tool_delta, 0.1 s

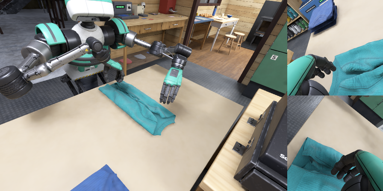R -132 424 679, -9 99 -7, 80 11 60, 40, tips 15 19 124, 21 75 125, 4 74 125, -13 75 122, -27 77 109. L 146 420 569, -2 100 0, 37 1 93, 84, tips 15 1 124, 21 -97 125, 4 -99 125, -13 -97 121, -28 -100 104. Base. Camera 1331, 6 61 79, 100 -9 0

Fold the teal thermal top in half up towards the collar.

R464489497499502510507t500496500i500504500m500504500r500504500l500504500 L490500501501501492491t500495500i500505500m500507500r500505500l500506503 B500500500
